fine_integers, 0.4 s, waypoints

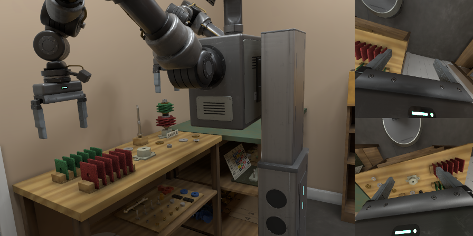R 323 15 326, -1 6 -100, 5 100 6, 110. L 326 488 273, 0 0 -100, 0 100 0, 110. Base. Camera -313 910 418, 55 -82 -19, -84 -55 -6
32340,1535,32614,-748,-31272,-876,11000,32633,48839,27293,-4,31413,-20,11000,0,0,0

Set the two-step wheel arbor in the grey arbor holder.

37318,2802,32220,-5762,-29374,-5661,11000,32687,48780,27306,-4,31419,-5,11000,-1,0,-6
